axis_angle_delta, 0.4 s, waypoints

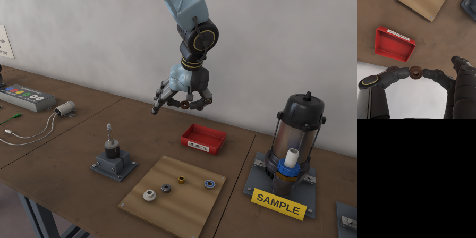R 712 -228 917, 29 25 -93, -46 88 9, 26, tips 0 -27 158, 30 94 177, 0 22 160, -30 94 177. Camera 83 -557 1274, 76 42 -50, 50 -87 3

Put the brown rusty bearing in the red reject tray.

position: 5.5 -3.1 -7.4; rotation: 0.39 -0.06 0.92 14.5; gripper: 1.1; thumb: 0.0 0.4 -0.2; index: 0.0 -0.1 0.0; middle: 0.0 -0.7 -0.3; ring: 0.0 0.0 0.0
